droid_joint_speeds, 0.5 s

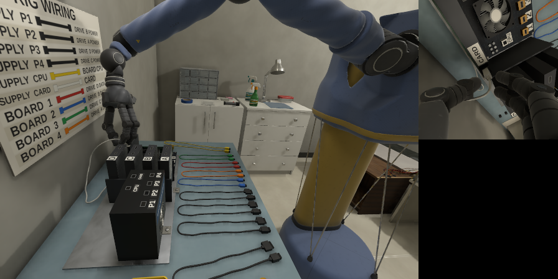R joints 157 69 84 56 71 37 79, 185 -1147 949, 37 11 -92, 42 86 27, 23, tips 0 -24 177, 15 22 178, -15 22 178. Torso joints 684. Base. Camera 788 -901 1231, -91 9 -41, 7 100 7

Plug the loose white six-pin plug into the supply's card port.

[0.10, -0.11, -0.13, 0.03, 0.11, 0.04, 0.08, 0.85, 0.000, 0.000, 0.000, 0.000, 0.000, 0.000, 0.000, 0.000, 0.000, 0.000, 0.000, 0.000, 0.000]
